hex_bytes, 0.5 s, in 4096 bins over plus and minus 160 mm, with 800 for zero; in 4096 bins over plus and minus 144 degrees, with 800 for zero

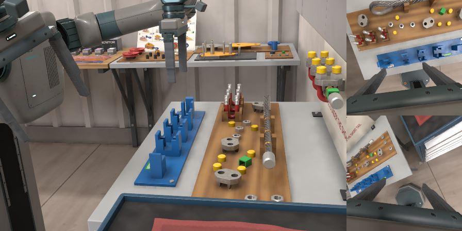R -232 213 681, 31 93 20, -67 36 -65, 128. L -3 270 1177, 0 100 0, -26 0 -97, 128. Camera 447, -2 33 95, 100 6 0

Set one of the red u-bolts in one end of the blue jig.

7FE7BC7EC7FE8067F3000800800800800800800000
